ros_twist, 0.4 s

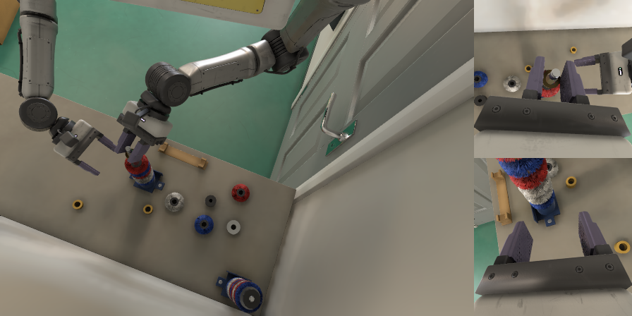R 230 -221 112, 33 77 -55, 92 -40 0, 67. L 245 -123 238, 73 -41 -55, -49 -87 0, 25. Base. Camera 459 55 841, -36 9 -93, -9 99 13

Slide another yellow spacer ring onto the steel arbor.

right_twist: {linear: {x: 0.000, y: 0.000, z: 0.000}, angular: {x: 0.00, y: 0.00, z: 0.00}}
right_gripper: {position: 0.067}
left_twist: {linear: {x: 0.001, y: 0.000, z: -0.099}, angular: {x: 0.00, y: 0.00, z: 0.00}}
left_gripper: {position: 0.037}
cmd_vel: {linear: {x: 0.000, y: 0.000}, angular: {z: 0.000}}
